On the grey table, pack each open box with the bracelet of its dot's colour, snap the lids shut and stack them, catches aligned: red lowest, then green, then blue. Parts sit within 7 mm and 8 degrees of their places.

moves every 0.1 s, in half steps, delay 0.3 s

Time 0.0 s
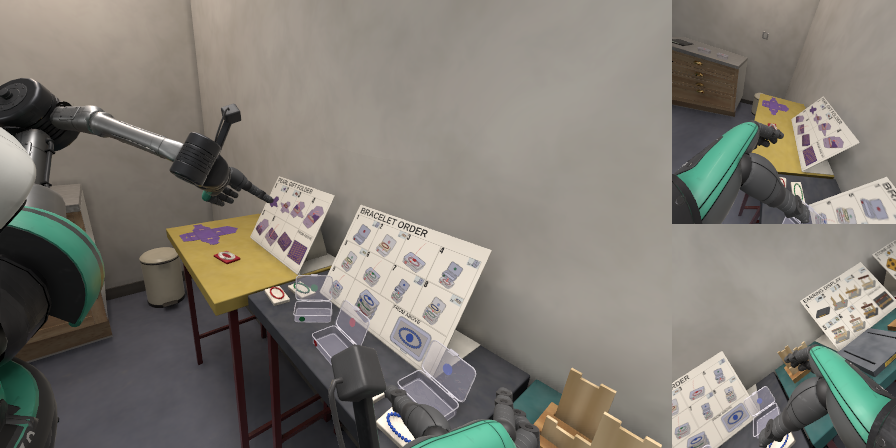C519 R529569315514539591599493487096t515488623i521606624m504606625r487607622l472604602e460618234 L451540419552558563577500436096t515512623i521394624m504394625r487393622l472396602e368502394

hold
B500502500
B501507500
B501515500
B502523500
B502531500
B503537500
B503544500
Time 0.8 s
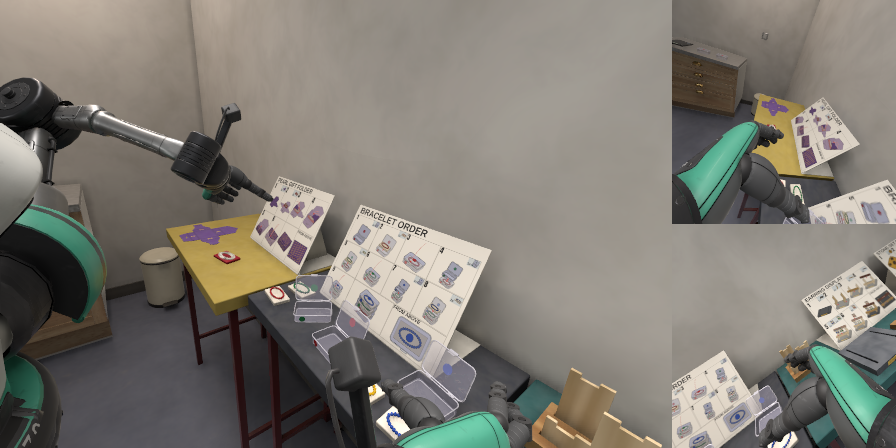C519 R528569318514539591599493487096t515488623i521606624m504606625r487607622l472604602e459618237 L450539422552557563577501436096t515512623i521394624m504394625r487393622l472396602e367502397

B504549500
B504555500
B505559500
B505563500
B505565500
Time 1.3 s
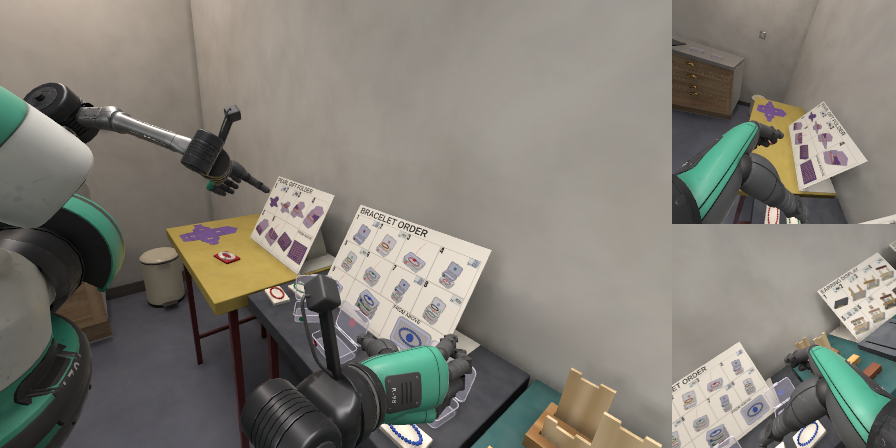C519 R522569339514539591599493487096t515488623i521606624m504606625r487607622l472604602e453618257 L444540443552557563577500436096t515512623i521394624m504394625r487393622l472396602e361502417

B505567500
B505567500
B505567500
B505566500
B505563500
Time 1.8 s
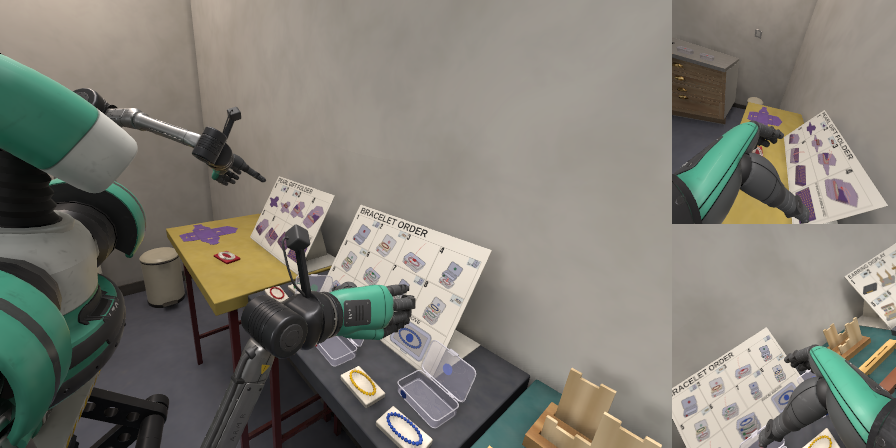C519 R513569372514539591599493487096t515488623i521606624m504606625r487607622l472604602e444618288 L435540476552557563577500436096t515512623i521394624m504394625r487393622l472396602e352502448

B505560500
B505556500
B504552500
B503546501
B503540500
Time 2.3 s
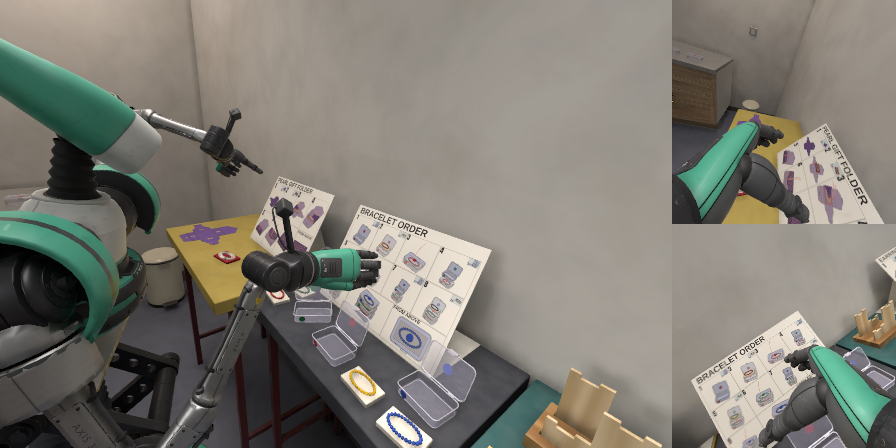C519 R504569404514539591599493487096t515488623i521606624m504606625r487607622l472604602e435618320 L426540508552558563577500436096t515512623i521394624m504394625r487393622l472396602e343502480

B503533500
B502526500
B501518500
B501510500
hold
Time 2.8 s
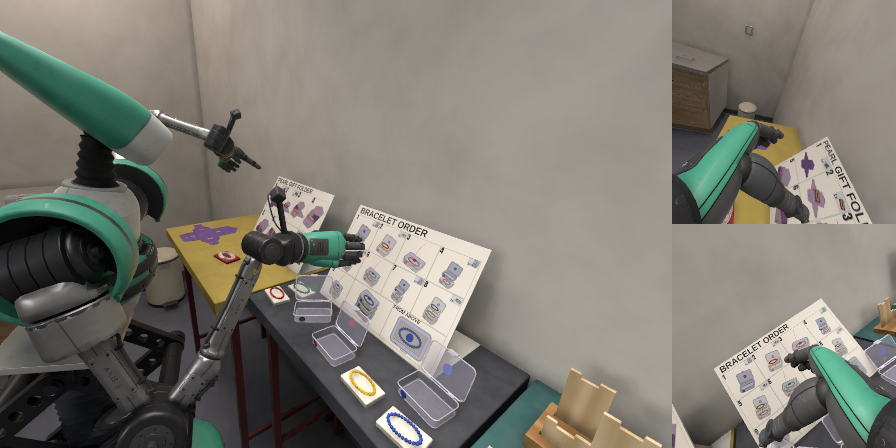C519 R498569425514539591599492488096t515488623i521606624m504606625r487607622l472604602e429618342 L420540529552558563577500436096t515512623i521394624m504394625r487393622l472396602e337502502

hold
hold
hold
hold
hold
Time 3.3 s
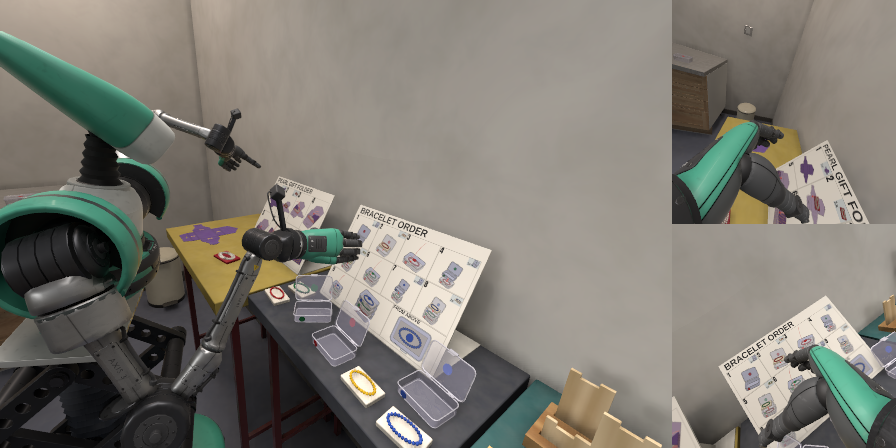C519 R497569428514539591599493488096t515488623i521606624m504606625r487607622l472604602e428618347 L419540531552557563577500436096t515512623i521394624m504394625r487393622l472396602e335502507

hold
hold
Rm500499500
Ri498500500m500488501r500494501l500499500
Ri496500500m500457488r500467498l502482507
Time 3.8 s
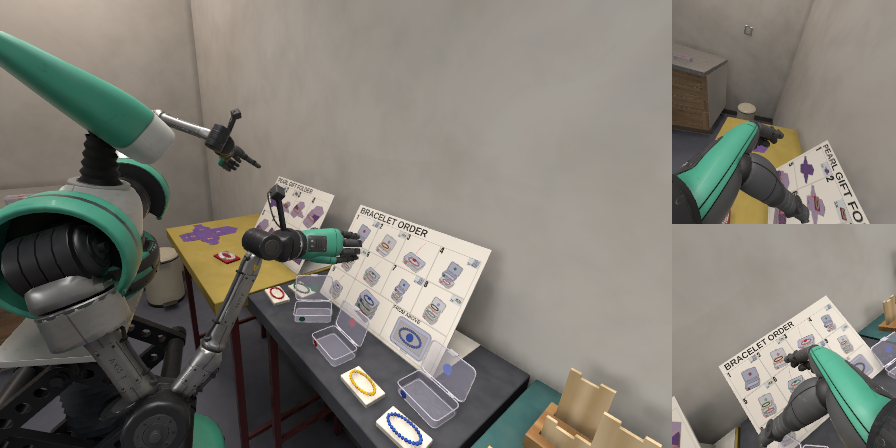C519 R497569428514539591599493488096t515488623i521606624m504606625r487607622l472604602e428618347 L419540532552558563577500436096t515512623i521394624m504394625r487393622l472396602e335502507

Ri495500500m502443464r502439474l505451500
Rm502459455r502447453l507439474
Ri498500500m502483467r504473453l505458452
Rl503486463
Rm500498493r500499492l500500482
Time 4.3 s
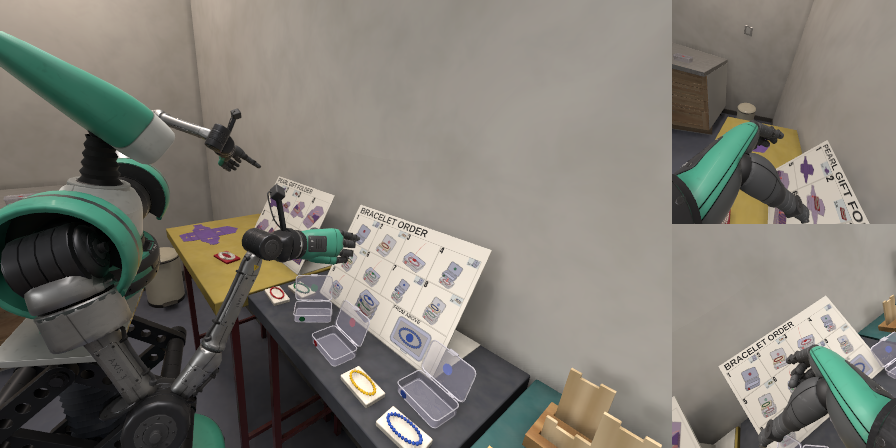C519 R497569428514539591599493488076t515488623i516605624m505552600r487553606l474565607e428618347 L419540532552558563577500436096t515512623i521394624m504394625r487393622l472396602e335502507

Rr500500498l500501496
R500498502r500500498l500501497
R494494511497494495500r500500498
R482486527492484490500r500500498
R468478546485474483500r500500498l501500500
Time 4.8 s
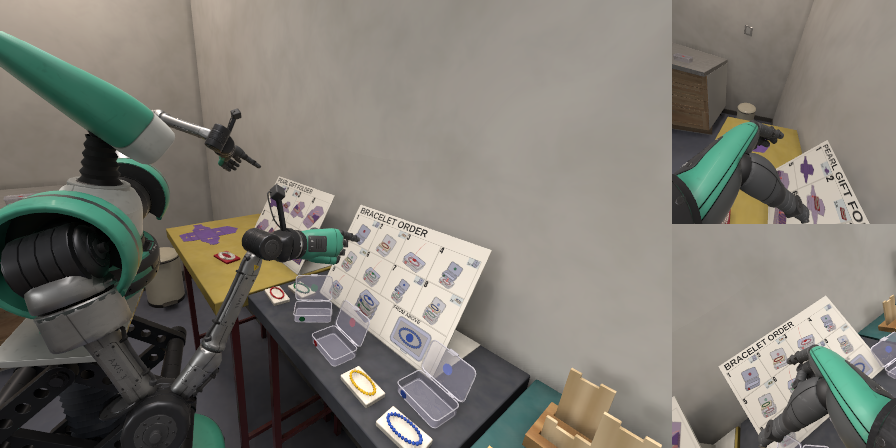C519 R497569428514539591599493488072t515488623i515606624m506543575r490540569l478538561e428618347 L419540532552558563577500436096t515512623i521394624m504394625r487393622l472396602e335502507

R452474561479462475500e555468491
R440474571474454468500e568456486
R430478571469448463500e575444485
R425488564462444459500e577432484
R428500552458442456500e578420480
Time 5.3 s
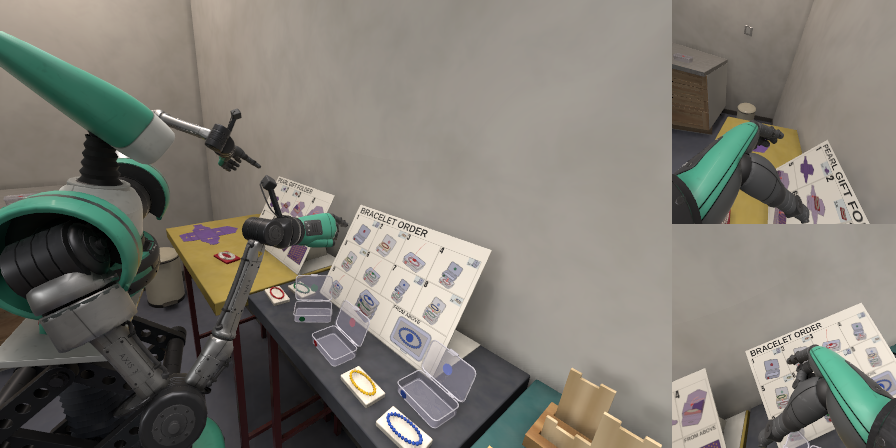C519 R489565438501549587597478511072t515488623i515606624m506543574r490540567l479539560e435614347 L419540532552558563577500436096t515512623i521394624m504394625r487393622l472396602e335502507

R435514535456442456500e573414475
R449524518456446458500e563410471
R465526501457452462500e553406470
R480526488462458467500e542408468
R492524478465464472500e529416467
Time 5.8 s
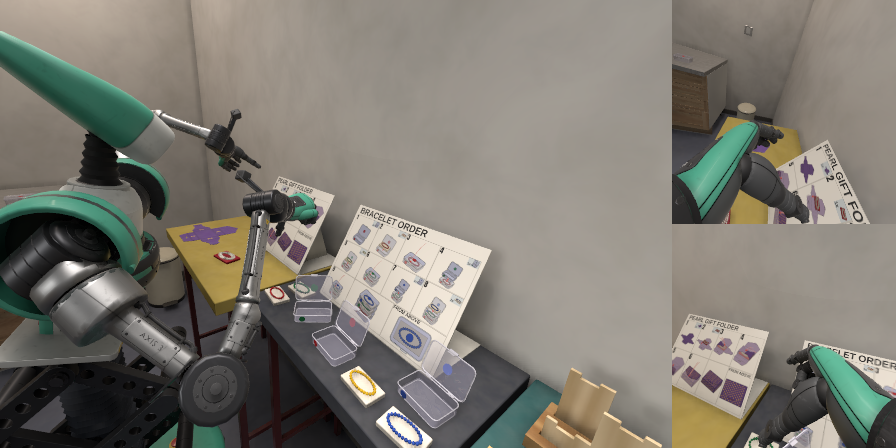C519 R470567451488579560566461565072t515488623i515606624m506543574r490540566l479539560e454596342 L419540532552558563577500436096t515512623i521394624m504394625r487393622l472396602e335502507

R501520474470470477500e521426470
R506514473477476483500e514438474
R509510475482484490500e508454481
R508504481489490494500e503468486
R504500491495494497500e500482492
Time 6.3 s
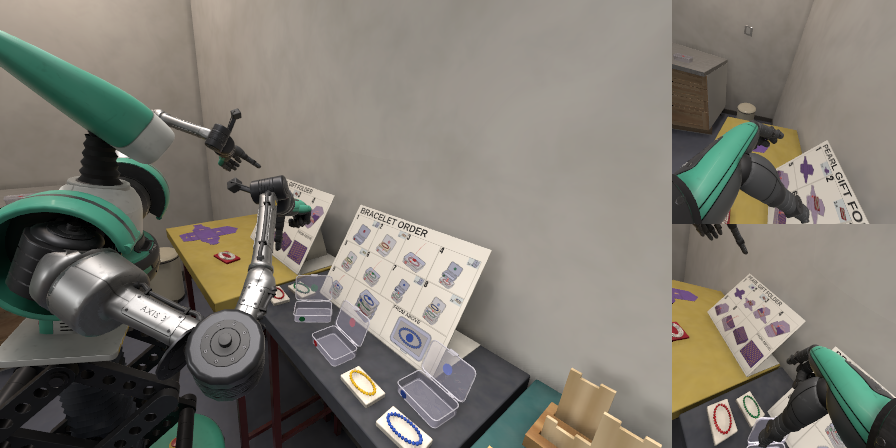C519 R467574446496596529530473591072t515488623i515606624m506543574r490540566l479539560e464574335 L419540532552557563577500436096t515512623i521394624m504394625r487393622l472396602e335502507

hold
hold
hold
R489522504500492492500t500501500i500499500
R476546509500482482500t500507502i500493502m500500499r500500499l500500499
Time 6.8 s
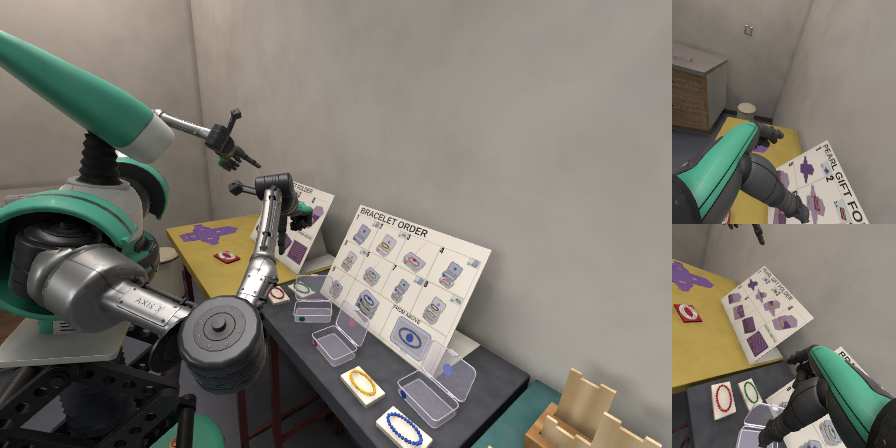C519 R469575442498598522523479595072t515488623i515606624m506543574r490540566l479539560e465567331 L419540532552557563577500436096t515512623i521394624m504394625r487393622l472396602e335502507

R463572513501468467500t500501500i500499500m501500500l500500499
R455586517499456455500i500501500l500501500
R452592516497450448500l500500501
R452588516493448445500t500499500
R452588516489450447500m499500500
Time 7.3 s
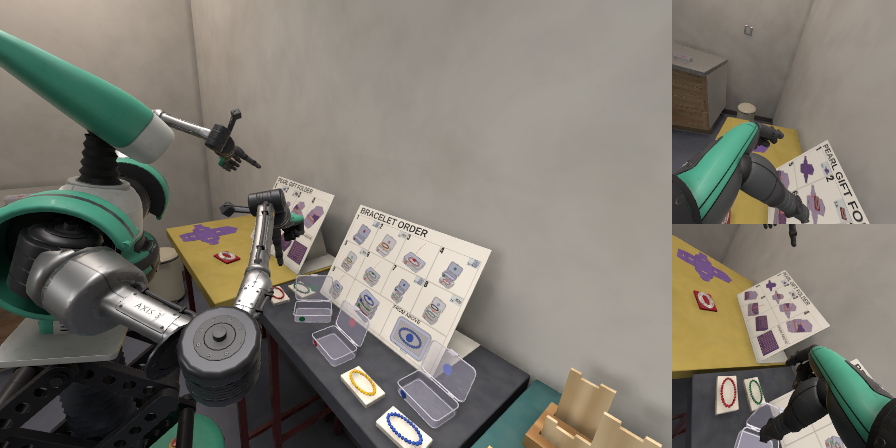C519 R464586444511597523503477597067t515491624i515602625m506543574r490540566l479539559e464571331 L419540532552558563577500436096t515512623i521394624m504394625r487393622l472396602e335502507

R455586517488456452500e503518525
R462574514489468465500
R473554511492480478500
R485528505496490489500
R494510501
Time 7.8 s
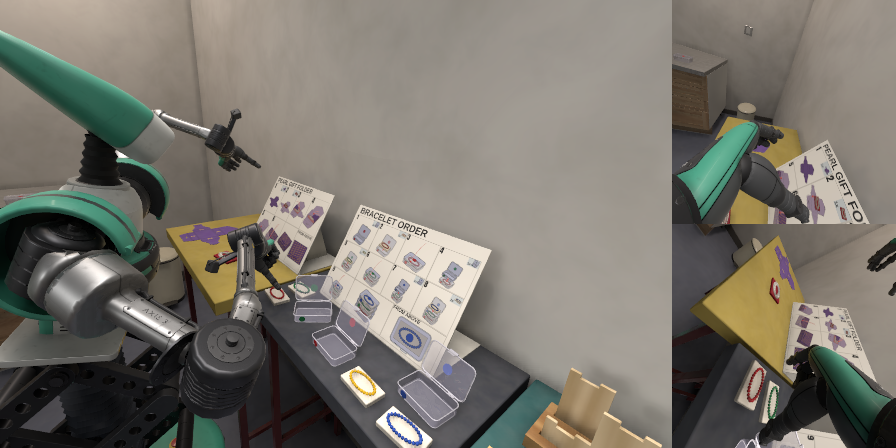C519 R453608449542586527455494589069t515489623i515604624m506543574r490540566l478539560e463578334 L419540532552558563577500436096t515512623i521394624m504394625r487393622l472396602e335502507

hold
hold
hold
R493514505
R488530508
R494546509
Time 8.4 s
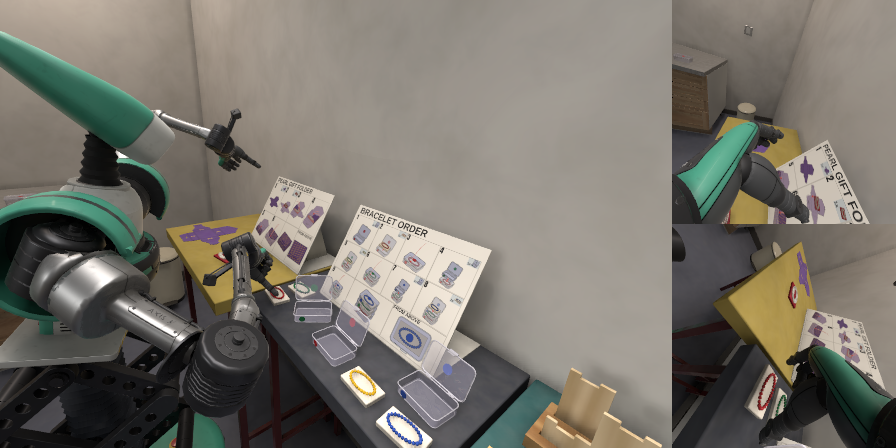C519 R450614450547584528449500586069t515489624i515604624m506543574r490540566l478539560e463580336 L419540532552557563577500436096t515512623i521394624m504394625r487393622l472396602e335502507

R505552507t500502501i500497501
R509548506t500507501i500492501
R507534506500498500500t500512501i500488501
R503518503t500512500i500488500
Rt500502501i500498500
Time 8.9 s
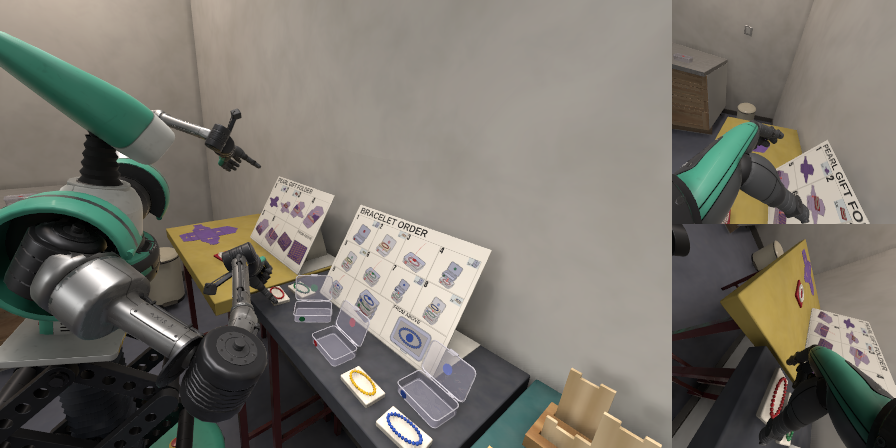C519 R450622452547584528449500586069t515490624i515603625m506543574r490540566l478539560e461584337 L419540532552558563577500436096t515512623i521394624m504394625r487393622l472396602e335502507

Rt501501501i501494502m500500499l500500499
Rt502507502i501489502m501500497r500500497l501500497
Rt502512503i502486502
Rm500500497r500500497l501501497
Rm500500497r500500497l501501497
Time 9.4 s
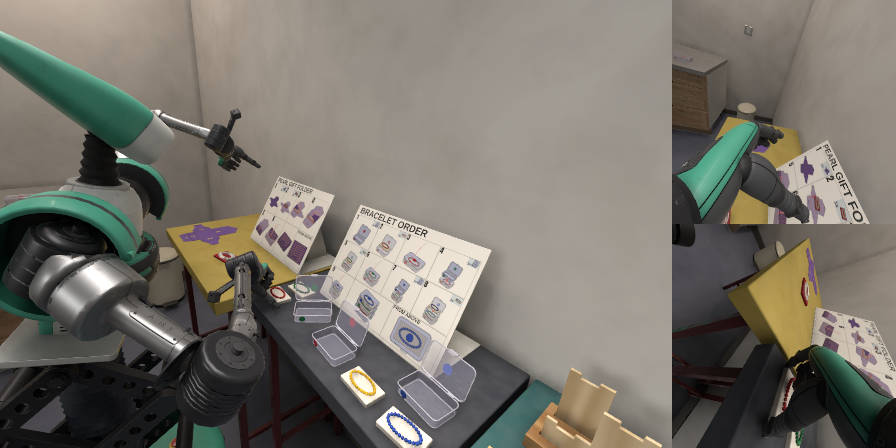C519 R450626453546584529448499585059t514495625i514595625m506543574r490540566l478539560e460586337 L419540532552557563577500436096t515512623i521394624m504394625r487393622l472396602e335502507

Rm500500497
Rm500500497r500500497l500500498
Rm500500497r500501497l500500498
hold
R502502498i501486501m500500497r500501498l500501498
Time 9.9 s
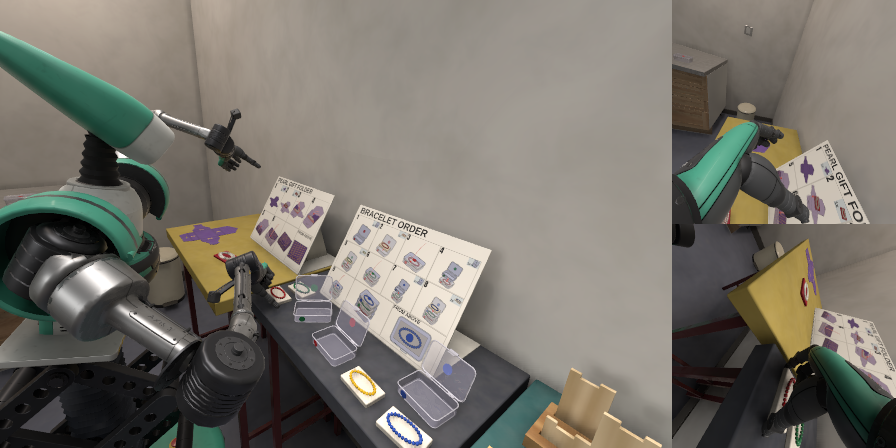C519 R450626453546584529448499585057t514497625i514594626m506543568r490540561l479540555e460586337 L419540532552557563577500436096t515512623i521394624m504394625r487393622l472396602e335502507

R504500499
hold
Rt500511502m500501498r499501499l500501499
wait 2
Ri502487501m500501500r500502499
hold
